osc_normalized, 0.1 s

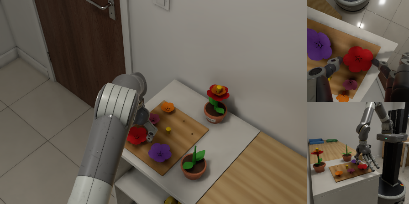R 618 265 48, 0 -1 -100, -23 97 -1, 85, tips 0 -57 176, 30 123 159, 0 52 178, -30 123 159. Base. Camera -111 -392 1337, 52 41 -75, 61 -79 -1

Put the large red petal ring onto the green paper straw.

[0.000, 0.000, -0.006, 0.000, 0.000, 0.000, -0.11, 0.000, 0.008, 0.000, 0.000, 0.000, 0.000, 0.000, 0.000, 0.000, 0.000, 0.000, 0.000, 0.000, 0.000, 0.000]
